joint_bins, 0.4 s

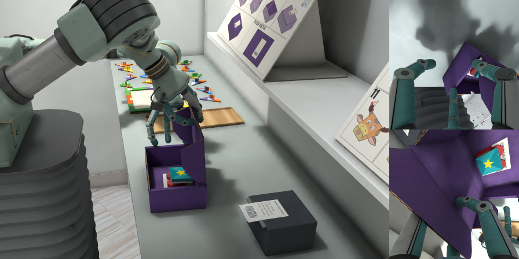R joints 126 8 -115 112 -121 79 143, 511 14 950, 57 -1 -82, -41 87 -29, 6, tips 0 -12 146, 11 6 145, -8 1 144. L joints 82 47 -81 112 -109 88 7, 456 136 830, -1 -40 -92, 87 -46 19, 79, tips 0 48 147, 41 -24 147, -40 -25 147. Torso joints 233. Base. Camera 350 -920 1386, 15 88 -44, 99 -16 1

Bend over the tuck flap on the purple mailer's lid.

134 133 139 116 160 133 97 128 128 95 131 157 145 132 98 146 132 128 129 128 130 128 128 129 139 128 129 128 128 128 128 127 129 128 128 128 128 128
